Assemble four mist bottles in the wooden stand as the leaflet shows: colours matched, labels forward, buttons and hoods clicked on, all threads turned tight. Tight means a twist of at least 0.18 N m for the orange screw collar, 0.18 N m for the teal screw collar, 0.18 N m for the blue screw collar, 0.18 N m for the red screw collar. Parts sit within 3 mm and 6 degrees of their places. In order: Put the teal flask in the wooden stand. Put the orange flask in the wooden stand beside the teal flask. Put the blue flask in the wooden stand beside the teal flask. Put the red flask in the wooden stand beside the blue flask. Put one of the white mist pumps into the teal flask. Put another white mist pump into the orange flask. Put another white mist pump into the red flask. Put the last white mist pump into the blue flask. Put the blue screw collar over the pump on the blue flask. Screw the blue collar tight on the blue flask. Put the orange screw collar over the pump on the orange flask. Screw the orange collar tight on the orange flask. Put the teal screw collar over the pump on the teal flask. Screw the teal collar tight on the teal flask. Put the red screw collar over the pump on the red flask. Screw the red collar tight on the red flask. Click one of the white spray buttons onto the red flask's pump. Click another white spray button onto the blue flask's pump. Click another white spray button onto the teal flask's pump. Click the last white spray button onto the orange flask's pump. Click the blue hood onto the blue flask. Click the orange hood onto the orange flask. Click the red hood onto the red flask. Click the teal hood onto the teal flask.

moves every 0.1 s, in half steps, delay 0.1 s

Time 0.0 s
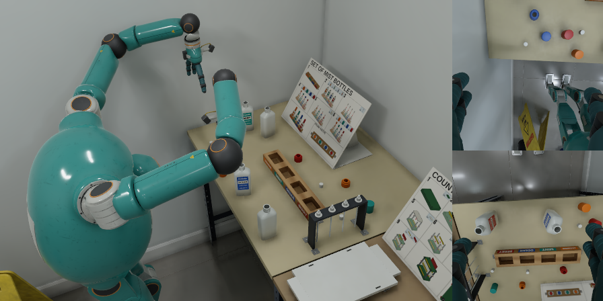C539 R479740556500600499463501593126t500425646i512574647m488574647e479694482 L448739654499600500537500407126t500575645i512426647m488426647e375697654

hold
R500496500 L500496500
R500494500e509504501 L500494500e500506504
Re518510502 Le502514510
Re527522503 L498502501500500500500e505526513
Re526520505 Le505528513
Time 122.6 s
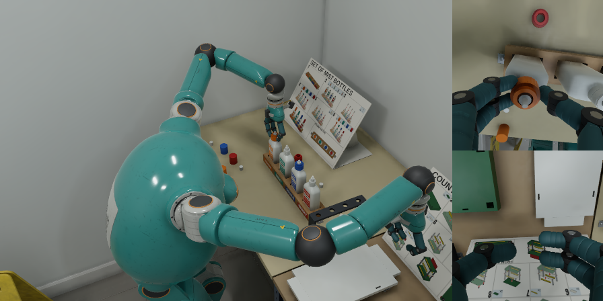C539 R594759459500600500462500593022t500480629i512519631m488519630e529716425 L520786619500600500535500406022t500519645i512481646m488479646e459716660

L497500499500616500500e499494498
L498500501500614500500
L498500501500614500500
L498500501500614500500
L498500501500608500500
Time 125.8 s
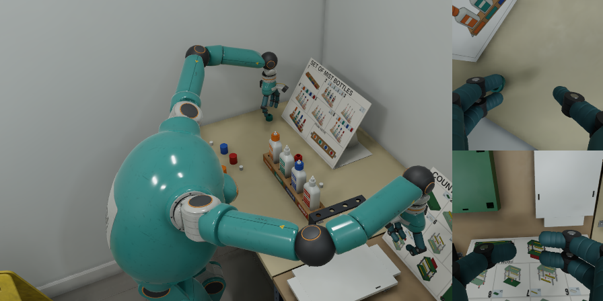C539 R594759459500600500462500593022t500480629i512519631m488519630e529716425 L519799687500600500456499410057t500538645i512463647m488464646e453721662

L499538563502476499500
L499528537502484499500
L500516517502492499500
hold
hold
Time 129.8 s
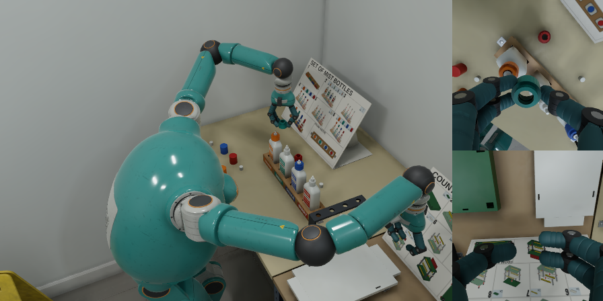C539 R594759459500600500462500593022t500480629i512519631m488519630e529716425 L528768614500600500592500461024t500521645i512480647m488480647e465712657

L511494417498450501500
L508508443500460500500
L504520471500472500500
L500516489
L499506498498496501500
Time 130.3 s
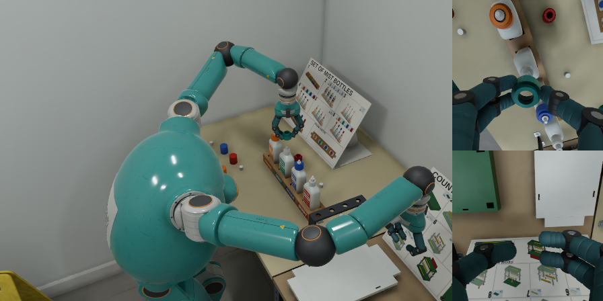C539 R594760459500600500462500593022t500480629i512519631m488519630e529716426 L530769598500600501600500495024t500521645i512480647m488480647e478712652

hold
hold
L500516500
L500532500
L500544500
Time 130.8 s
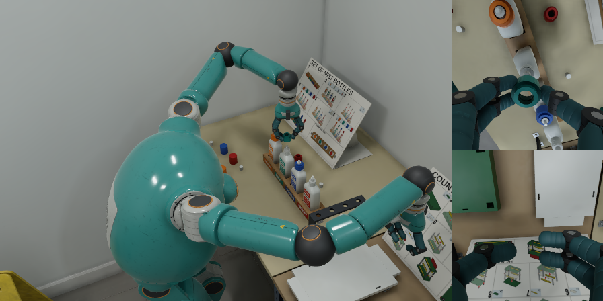C539 R594759459500600500462500593022t500480629i512519631m488519630e529716425 L529773598499600500600501496024t500521645i512480647m488480647e478713652

L500546500
L500540500e503508501
L500528500
L500516500
L500510500500492500500
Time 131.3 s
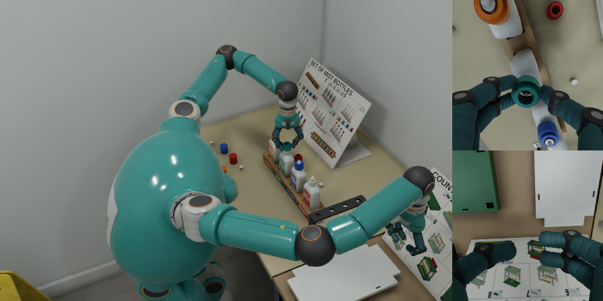C539 R594759459500600500462500593022t500480629i512519631m488519630e529716425 L529782598499600500600501496024t500521645i512480647m488480647e479716652

L498508501500460500500
L498506501500426500500
L498502501500410500500
L500502500500408500500
L501502502500408500500e499492498
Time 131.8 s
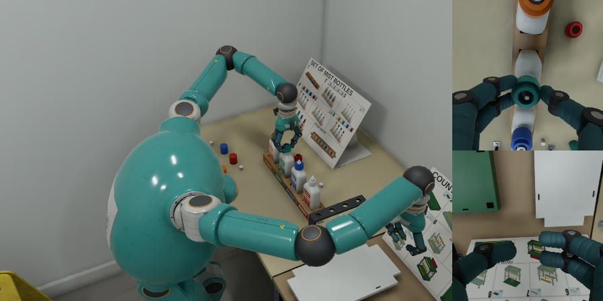C539 R594759459500600500462500593022t500480629i512519631m488519630e529716425 L529783598500600500583500556024t500521645i512480647m488480647e479716653

L498502501500408500500
L498502501500406500500
L500506500500410500500
L500506500500426500500
L500508500500446500500
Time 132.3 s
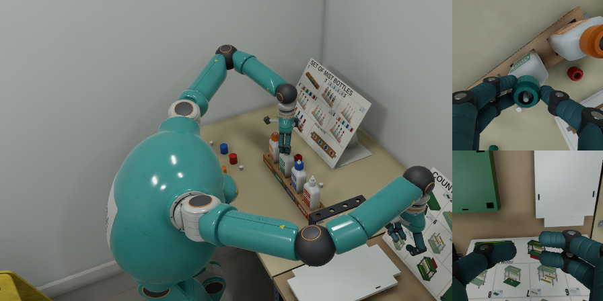C539 R594759459500600500462500593022t500480629i512519631m488519630e529716425 L529784598500600500522500597024t500521645i512480647m488480647e479715652

L500506500500472500500
L500502500500490500500
hold
hold
L500502500500522500500m500509497e501494497
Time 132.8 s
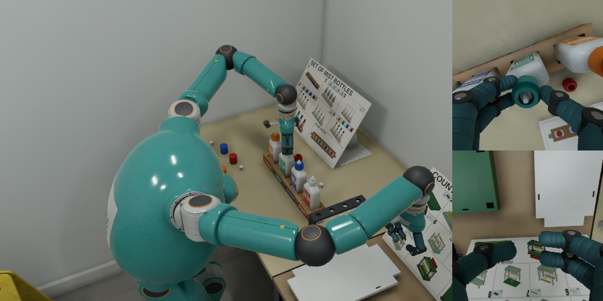C539 R594759459500600500462500593022t500480629i512519631m488519630e529716425 L529785598500600500503500600023t500521645i512481647m488480646e479716652

L501502502502546499500
L501502502502578499500
L500502500500604500500
L502502499500616500500
L502502499502620499500e504502499
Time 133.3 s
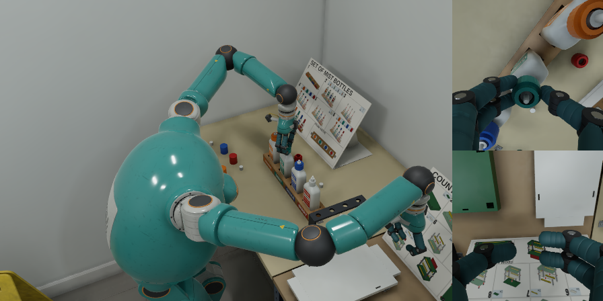C539 R594759459500600500462500593022t500480629i512519631m488519630e529716425 L529785598500600500563500578023t500521645i512481647m488481646e479716653

L502502499502620499500
L502502499500618500500
L502502499500620500500
L502502499500620500500e502500499
L501502497500620500500
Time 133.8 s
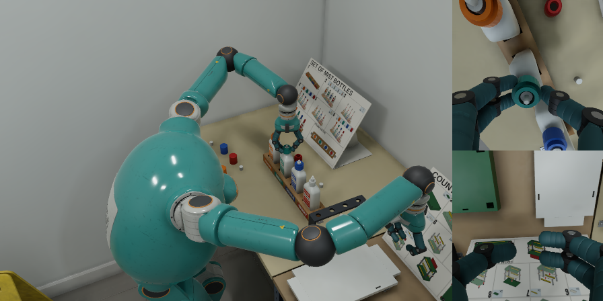C539 R594759459500600500462500593022t500480629i512519631m488519630e529716425 L529785598499600500597501478023t500521645i512481647m488481646e479718653

L499502498499620498500
L499502498499618498500
L500502500500618500500
L499502498500620500500e500500500
L499502498500620500500
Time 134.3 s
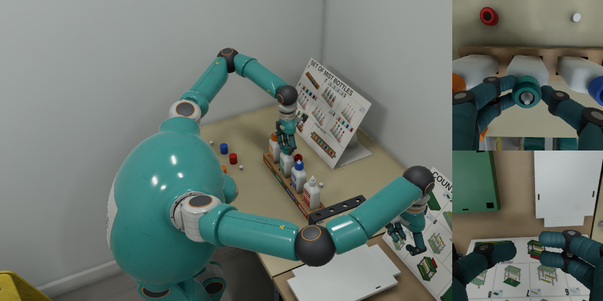C539 R594759459500600500462500593022t500480629i512519631m488519630e529716425 L529785597499600500524500403023t500521645i512481647m488481646e480719653

L499502498500620500500
L497502499500620500500
L498502501498620501500e495502504
L498502501498620501500
L498502501500618500500
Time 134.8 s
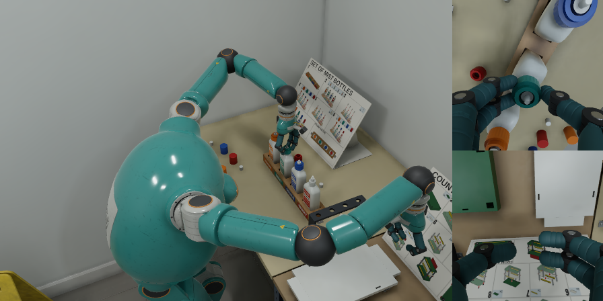C539 R594760459500600500462500593022t500480629i512519631m488519630e529716425 L529785597500600500423500436023t500521645i512481647m488481646e480720653

L498502501500610500500
L498502501500570500500
L498502501500526500500
hold
Lt500488496i500510497
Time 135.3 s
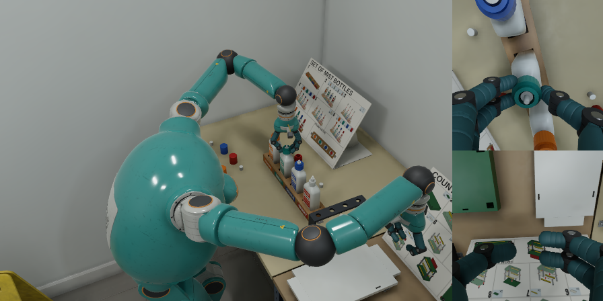C539 R594759459500600500462500593022t500480629i512519631m488519630e529716425 L529785597501600500400501496023t500521645i512481647m488481646e479721653

Lt500491497i500508498m500506498
L500502500501498502500t500497499i500503499m500502499
L499502498501494502500t500501500i500499500m500499500
L499500498500480500500t500502500i500498500m500498500e501492497
L499500498500460500500t500503500i500497500m500497500
L500500500498426501500t500503500i500497500m500497500
L500500500498396501500i500497500
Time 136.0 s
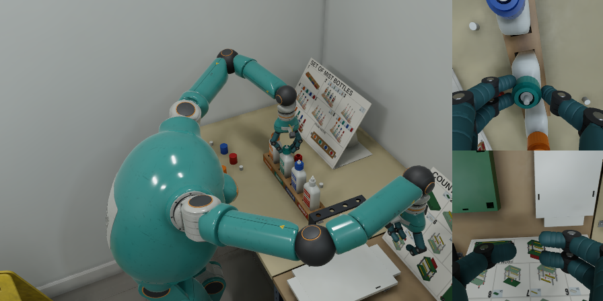C539 R594759459500600500462500593022t500480629i512519631m488519630e529716425 L529785597500600500403500474029t500524645i512478647m488477646e479720653

L502500499500384500500i500497500e503494497
L502500499500382500500
L504498499500380500500m500499500
L503498501500380500500e501492497
L503500501500380500500
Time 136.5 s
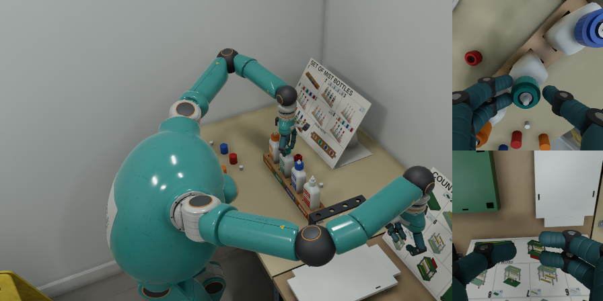C539 R594759459500600500462500593022t500480629i512519631m488519630e529716425 L529785597500600500467500405033t500526645i512475647m488476646e480720653

L503500501500380500500
L500502500500380500500
L501500502500380500500e499490498
L501500502500380500500
L501498502500382500500
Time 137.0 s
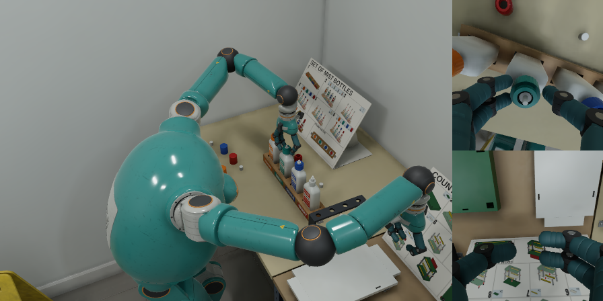C539 R594760459500600500462500593022t500480629i512519631m488519630e529716425 L530785597500600500578500438034t500526645i512475647m488475646e480717652

L499498503500382500500
L499500503500380500500
L499500503500380500500e499492498
L499500503500380500500
L500498500500380500500
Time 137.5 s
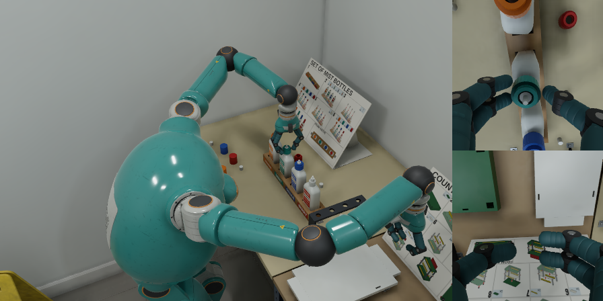C539 R594760459500600500462500593022t500480629i512519631m488519630e529716425 L529785598500600500591500542034t500526645i512475647m488475646e479716652

L498498501500380500500
L497500499500382500500e499492498
L497500499500390500500
L500500500500430500500
L500502500500474500500
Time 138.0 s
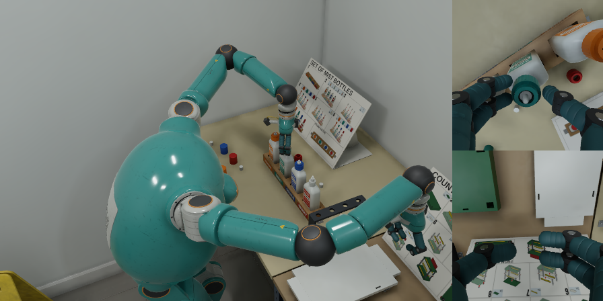C539 R594759459500600500462500593022t500480629i512519631m488519630e529716425 L529785598500600500509500600034t500526645i512475647m488475646e479715652

L500500500
hold
Lt500496500i500505500m500503500
Lt500495500m500504500
Li500505500
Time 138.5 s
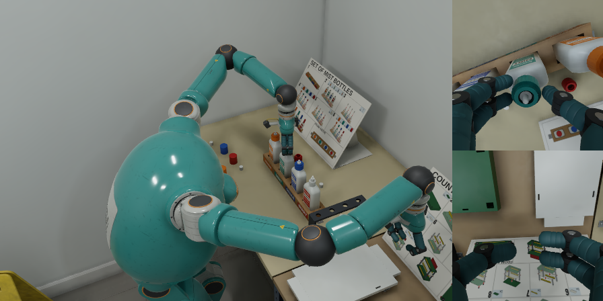C539 R594759459500600500462500593022t500480629i512519631m488519630e529716425 L529785598500600500504500600031t500524645i512477647m488476646e479715652

L500500500500502500500t500498500i500505500m500504500
L500500500500504500500t500497499i500503499m500501500
L500500500500508500500t500491497i500507498m500506499
L501500502500516500500t500485494i500511496m500510497
L501500502500536500500t500483494i500512496m500511496
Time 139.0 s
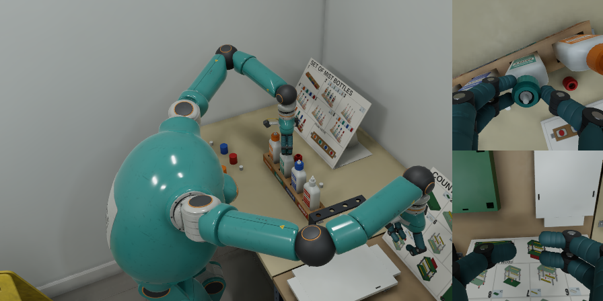C539 R594759459500600500462500593022t500480629i512519631m488519630e529716425 L529785598500600500509500600025t500522645i512479647m488479646e479715652

L500500500500560500500i500513495m500512496
L502500499500586500500e502500499
L502500499500606500500
L502500499500614500500i500513496
L502500499500614500500e502500499
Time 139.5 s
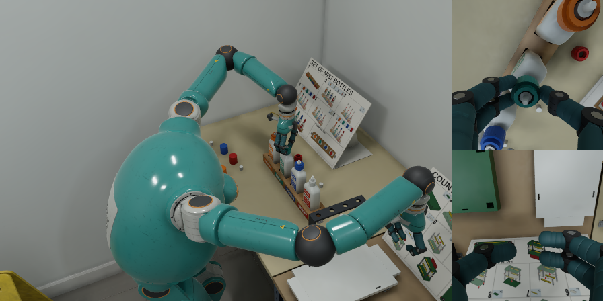C539 R594759459500600500462500593022t500480629i512519631m488519630e529716425 L529785598500600500573500568024t500521645i512480646m488479646e479716653

L501500497500616500500
L501500497502616499500
L501500497502614499500
L501500497500614500500
L499502498500616500500e500502500
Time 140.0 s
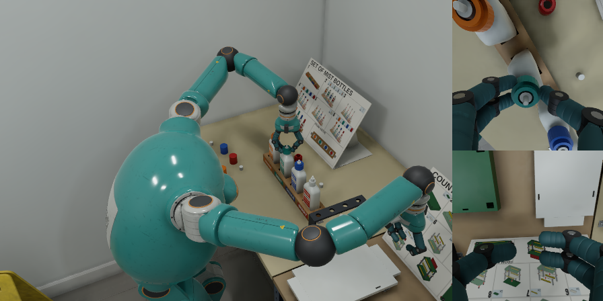C539 R594759459500600500462500593022t500480629i512519631m488519630e529716425 L530785597500600500591500459024t500520645i512480646m488479646e480718652

L499502498500616500500
L499500498500616500500
L497500499500616500500
L497502499500616500500e500502500
L497502499500616500500
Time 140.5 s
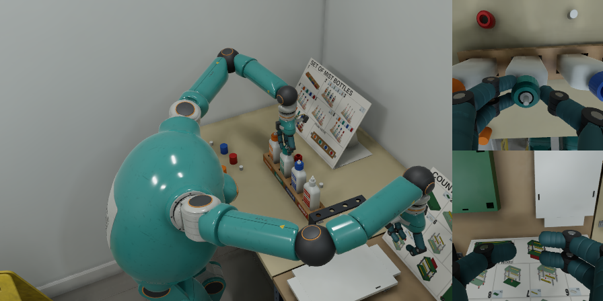C539 R594759459500600500462500593022t500480629i512519631m488519630e529716425 L529785597500600501507501400024t500520645i512480646m488479646e480719653

L497500499500614500500
L498500501500614500500
L498502501500616500500e498500501
L498502501500616500500
L498502501500616500500
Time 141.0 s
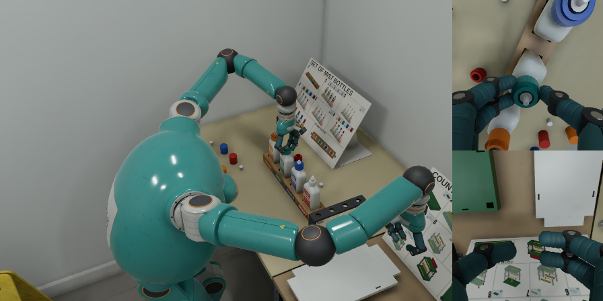C539 R594759459500600500462500593022t500480629i512519631m488519630e529716425 L529785597500600500416500446024t500520645i512480647m488479646e479720653

L499502503501608502500
L498500501501568502500
L500500500
L500502500500504500500
hold
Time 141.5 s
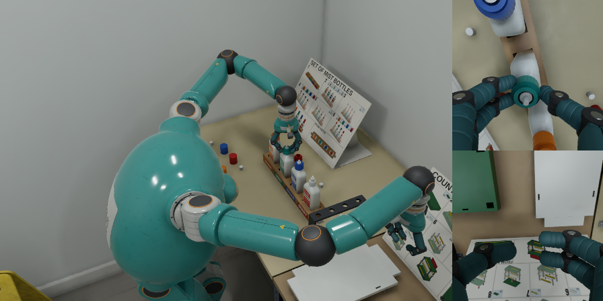C539 R594759459500600500462500593022t500480629i512519631m488519630e529716425 L529786597500600500400500495024t500520645i512480646m488479646e479721653

Lt500489496i500510497m500509497
Lt500496499i500503499m500503499
L500500500500496500500t500501500i500499500m500499500
L500500500500480500500t500502500i500498500m500498500
L500500500500460500500t500503500i500497500m500497500e501492497
L501502497500428500500
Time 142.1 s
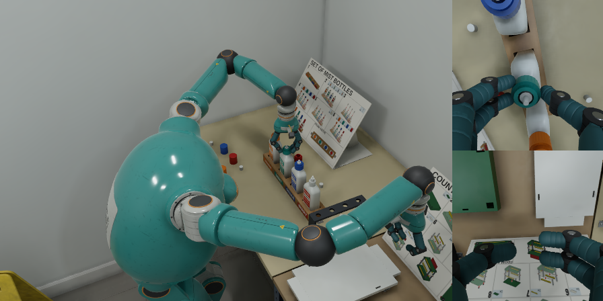C539 R594759459500600500462500593022t500480629i512519631m488519630e529716425 L528786597500600500401500485028t500523645i512478647m488477646e479721653

L501500497500398500500t500502500i500498500m500498500
L502500499500384500500t500502500i500498500m500499500
L503498501499380498500e499492498
L502500499499380498500
L502500499500380500500t500501500
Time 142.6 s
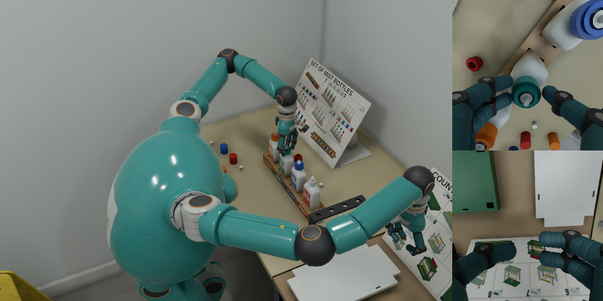C539 R594759459500600500462500593022t500480629i512519631m488519630e529716425 L529785597500600500467500405033t500526645i512475647m488475646e480719653

L503500501500380500500
L503498501500380500500e501490497
L503500501500380500500
L501500502500382500500
L501498502499382498500
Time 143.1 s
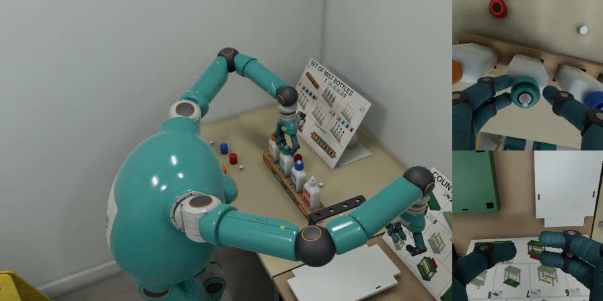C539 R594759459500600500462500593022t500480629i512519631m488519630e529716425 L530785597500600500570501429034t500526645i512475647m488475646e480718652

L499500503500380500500e499494498
L499500503500380500500
L501500502500380500500
L499502503500380500500e499492498
L498500501500380500500
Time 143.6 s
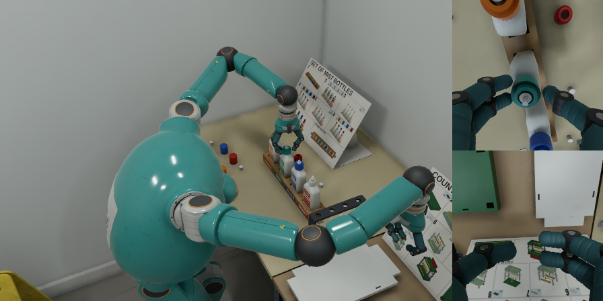C539 R594759459500600500462500593022t500480629i512519631m488519630e529716425 L529786598500600500598500521034t500526645i512475647m488475646e479717653

L498498501499380498500
L498500501500380500500
L498500501498380501500e499494498
L497500499498390501500
L498500501500430500500
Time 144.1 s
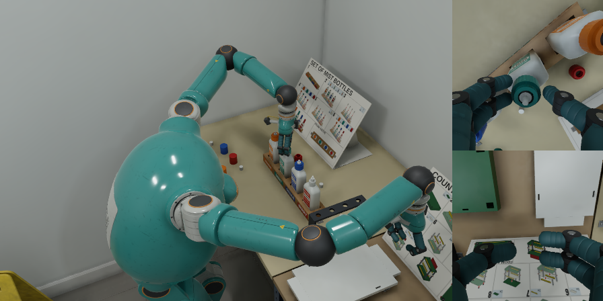C539 R594759459500600500462500593022t500480629i512519631m488519630e529716425 L529785598500600500524500597034t500526645i512475647m488475646e479716652

L500500500
L500500500500496500500
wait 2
Lt500496500i500504500m500504500
L500500500500502500500i500505500
Lt500495500i500505500m500504500
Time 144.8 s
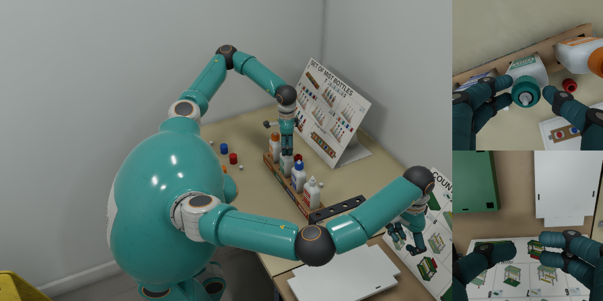C539 R594759459500600500462500593022t500480629i512519631m488519630e529716425 L529785598500600500504500600029t500524645i512477647m488477646e479715652

L502500499500504500500t500495500i500505500m500504500
L502500499500508500500t500499500i500501500m500500501
L500500500500516500500t500489496i500509497m500509497
L500500500500536500500t500477490i500518493m500518493
L500500500500560500500t500469484i500525489m500525489
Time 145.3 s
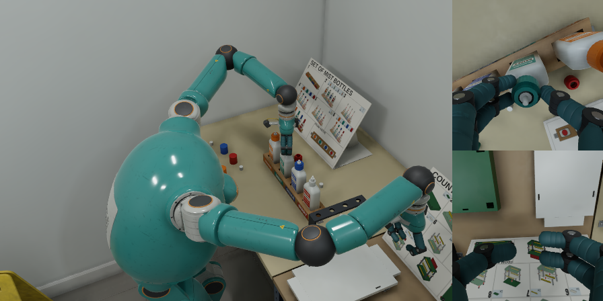C539 R594759459500600500462500593022t500480629i512519631m488519630e529716425 L529785598500600500519500598024t500521645i512480646m488479646e479716653

L502500499500584500500t500471485i500523490m500523490e502500499
L502500499500604500500t500471485i500524490m500524490
L502500499502612499500
L502500499502614499500
L501500497500614500500e502500499
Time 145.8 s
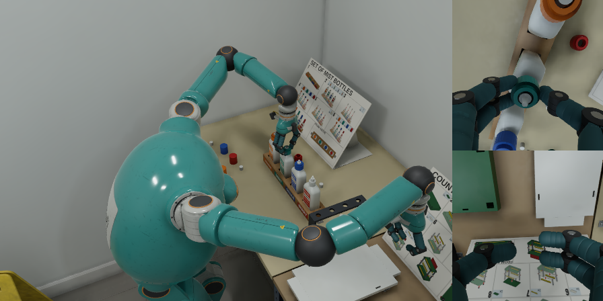C539 R594759459500600500462500593022t500480629i512519631m488519630e529716425 L529786598500600500585500552022t500520644i512481646m488480646e479717652

L501500497500614500500
L499500498500614500500
L499500498500614500500
L499500498500614500500e500500500
L499500498500614500500
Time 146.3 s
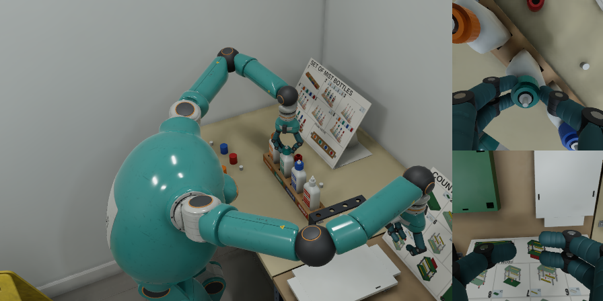C539 R594759459500600500462500593022t500480629i512519631m488519630e529716425 L529786597499600500587501451022t500520644i512481646m488480646e480718652

L499500498499614498500
L499500498500614500500
L497500499500614500500e500500500
L499500498500614500500
L497500499500614500500
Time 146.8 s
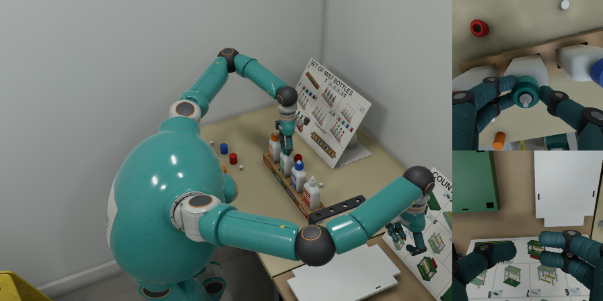C539 R594760459500600500462500593022t500480629i512519631m488519630e529716425 L529786597500600501489501401022t500520644i512481646m488480646e480719653

L498500501500614500500
L498500501500614500500
L498500501500614500500e498500501
L498500501498614501500
L498500501498606501500
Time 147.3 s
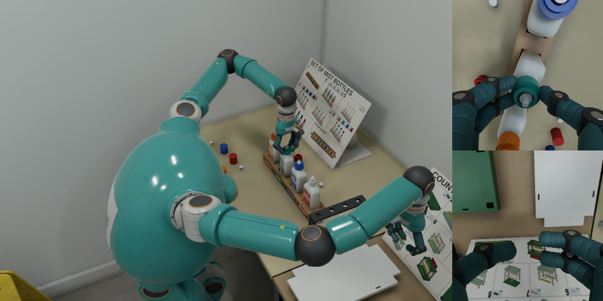C539 R594760459500600500462500593022t500480629i512519631m488519630e529716425 L529786597500600500408500461022t500520644i512480646m488481646e479720653

L498500501500568500500
Lt500472486i500526489m500521491
hold
L499500498501502502500i500528488m500519492
hold
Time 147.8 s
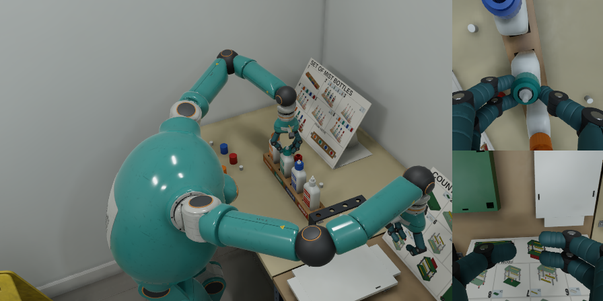C539 R594759459500600500462500593022t500480629i512519631m488519630e529716425 L529786597500600500401500489021t500519644i512479647m488483645e479721653

Lt500478491i500522492m500514495
L497500499500502500500t500492497i500508498m500505498
Lt500501500i500499500m500499500
L497496499t500502500i500498500m500498500
L499490498t500503500i500498500m500497500
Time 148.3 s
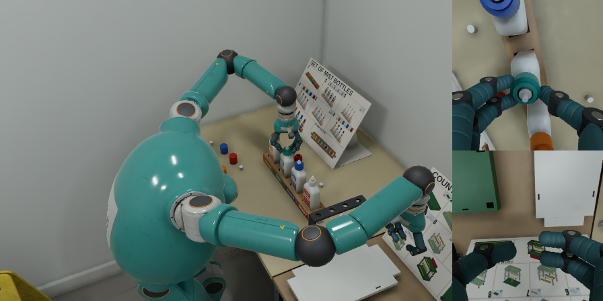C539 R594759459500600500462500593022t500480629i512519631m488519630e529716425 L528786597500600500400500490025t500521644i512476647m488481646e479721653

L499474498t500504500i500497500m500497500
L500458500t500513501i500489499m500486500
L499452503500494500500t500514501i500488499m500482500e493476498
L500460511500486500500t500512501m500486501e489476500
L500484534500468500500i500495500
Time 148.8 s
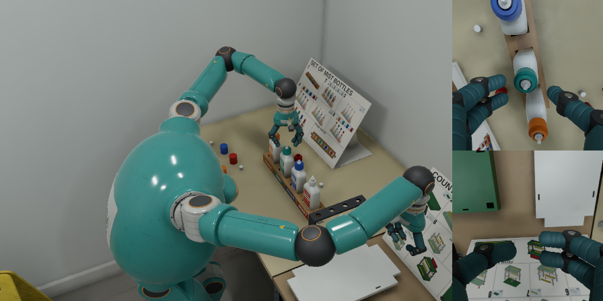C539 R594759459500600500462500593022t500480629i512519631m488519630e529716425 L528777598500600500401500487050t500533645i512466646m488467646e478718653

L501512564500448500500t500503500
L515528582500432500500
L530538587500422500500
L547538578500422500500
L558538561500428500500
